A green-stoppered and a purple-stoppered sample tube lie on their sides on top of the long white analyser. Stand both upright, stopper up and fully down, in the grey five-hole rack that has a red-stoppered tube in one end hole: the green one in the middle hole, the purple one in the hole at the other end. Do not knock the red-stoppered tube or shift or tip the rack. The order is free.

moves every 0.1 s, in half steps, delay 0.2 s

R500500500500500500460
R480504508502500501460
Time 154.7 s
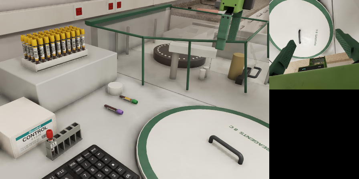C528 R567550420500600500558500582104e636432345

R450510521504500505460
R424524531504500508460
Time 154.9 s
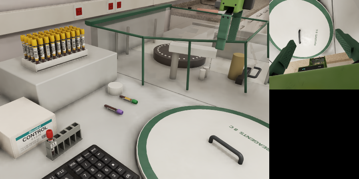C528 R566550420500600500558500581101e636432345

R413536536506500509460
R412550538507500510468
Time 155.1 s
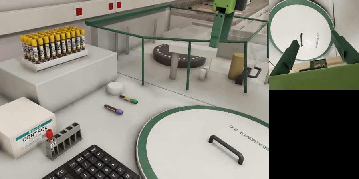C528 R560552423498600502558500581075e633434347

R412558538507500510500
R416562536506500509500
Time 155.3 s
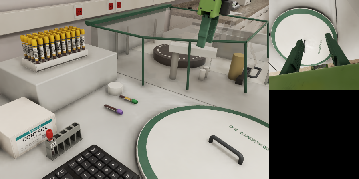C528 R550556426495600504558500581047e627437351

R418566535507500507500
R421570535507500507500
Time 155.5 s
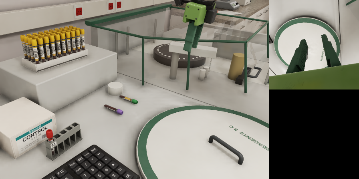C528 R541562430491599506558500581036e621442355

R425572533506500509500
R426576531506500509500
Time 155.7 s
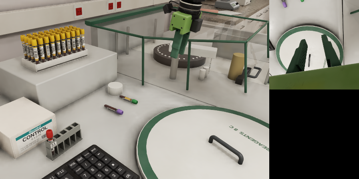C528 R532570434489599508558500581036e614447359

R429578530507500510500
R430580529507500510500
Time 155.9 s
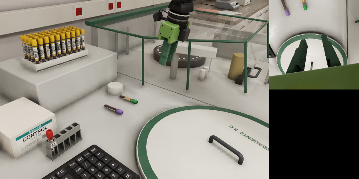C528 R524577437486599510558500581036e607453364

R436582528507500510500
R439586527507500510500
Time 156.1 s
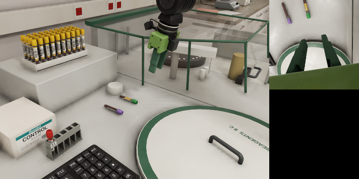C528 R517586440483598512558500581036e601458368

R443590525507500510500
R454586519507498510500
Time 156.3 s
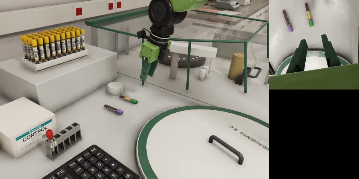C528 R510595443480597514558500581036e595465371

R469576512509498511500
R485548507507500510500
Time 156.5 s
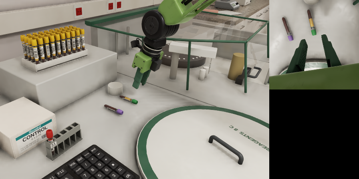C528 R504604446477596516558500581036e589471375

R495520504
hold
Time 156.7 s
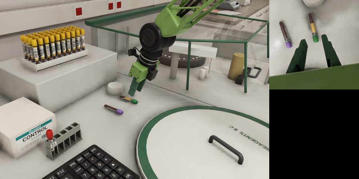C528 R501612447473594519558500582036e586476377

R500500500
hold
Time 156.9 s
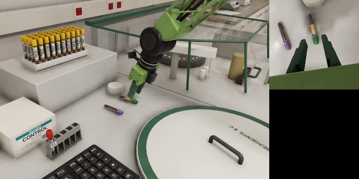C528 R501613447472594520558500582036e585477378

hold
R502514501
R502530501500500500490
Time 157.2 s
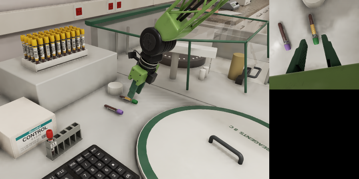C528 R501613447472594520558500582036e585477378

R500538500
R500534500
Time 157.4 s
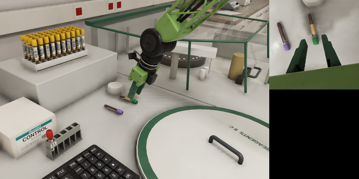C528 R501615447472594520558500582036e585478378

R500522500
R500514500
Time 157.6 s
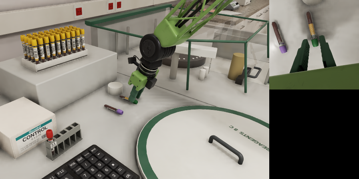C528 R501619447472594520558500582026e583480379

hold
hold
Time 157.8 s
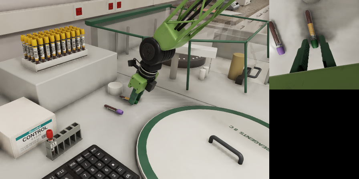C528 R501621447472594520558500582026e582481380

R500502500500500500474
hold
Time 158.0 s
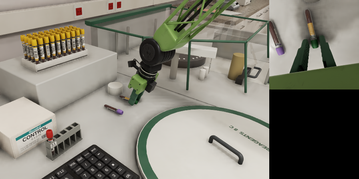C528 R501621447472594520558500582026e582482380

R500500500
hold
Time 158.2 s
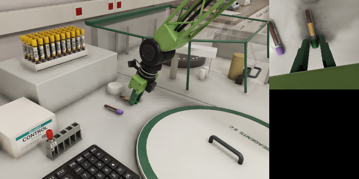C528 R501621447472594520558500582022e582482380

hold
hold
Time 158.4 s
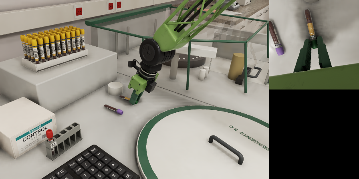C528 R501621447472594520558500582016e582482380

hold
hold
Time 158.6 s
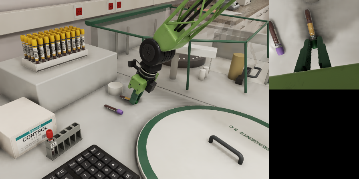C528 R501621447472594520558500582016e582482380

R498482496491506499500
R496464492482512497500
R493452485475518494500
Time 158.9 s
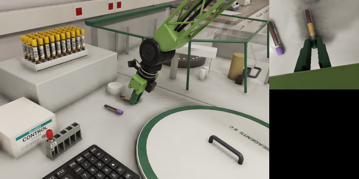C528 R501621447472594520558500582016e582482380

R488454479470522494500
R479456470469522495500
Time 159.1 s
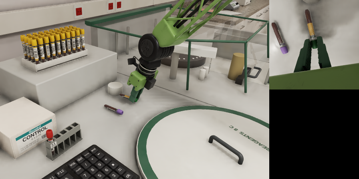C528 R501618446473595515561504579016e583481380

R476456465469522495500
R470458459467522494500
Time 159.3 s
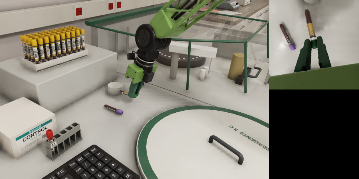C528 R500613444477597507568511573016e583480380

R468460455467522494500
R464464450469522495500
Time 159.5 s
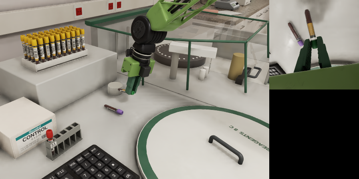C528 R498609441478598500572516568016e583481380

R461464448469522495500
R457468443466522496500
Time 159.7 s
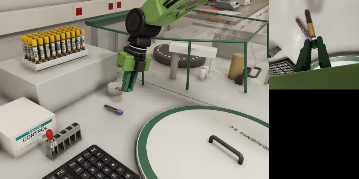C528 R494604435481597488579522557016e581482379

R454470440466522496500
R454470437469522495500
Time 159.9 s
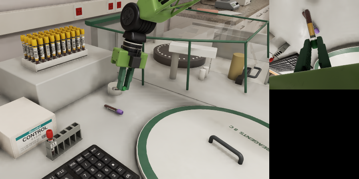C528 R490600430481596479584527547016e580483379

R452472436469524495500
R452476436466524496500
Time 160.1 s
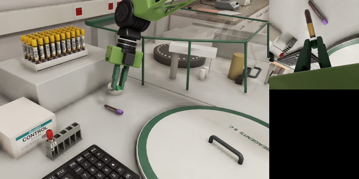C528 R485596423481593469588530537016e577485378

R452478436466522496500
R452480436469522495500
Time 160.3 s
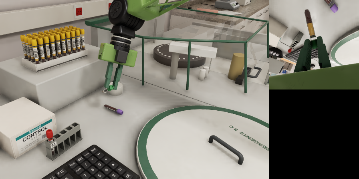C528 R480593417480590461592531525016e575486377

R452480436469522495500
R453484439468522497500
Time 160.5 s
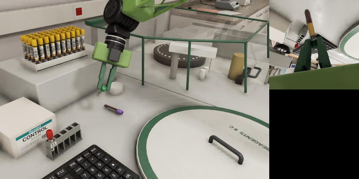C528 R475591410478585452594532514016e573489377

R456488441468524497500
R457490443467524494500
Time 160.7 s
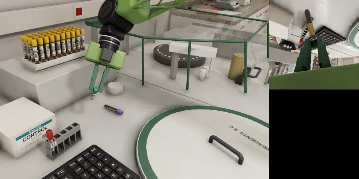C528 R470588403476580445595530502016e570490376

R460490447467522494500
R460496452468522497500
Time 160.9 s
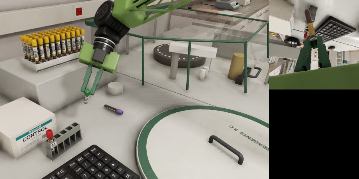C528 R465587396472574438595529491016e568492375

R465494456468524497500
R471496462469524495500
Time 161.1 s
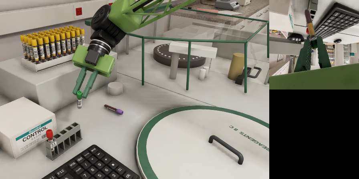C528 R461586390469567433595524480016e566494374

R474502467469522495500
R478506472469522495500
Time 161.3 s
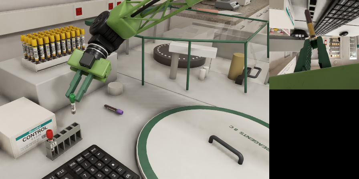C528 R457585386463559428593520469016e565495374

R482508480469522495500
R489508487473520496500
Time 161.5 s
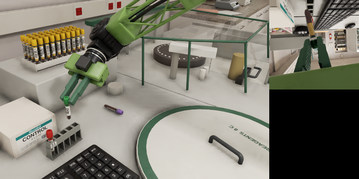C528 R454585382459552425590514459016e564496373

R495506494478516497500
R498502496488510499500
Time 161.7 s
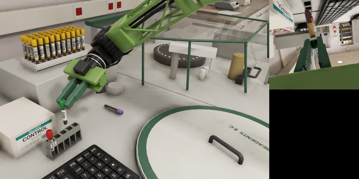C528 R452586379453544423587507451016e563497374

hold
R500500500500500500500
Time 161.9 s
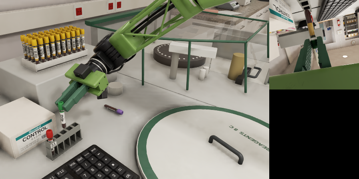C528 R452587379449538423584501445016e563498374

hold
hold
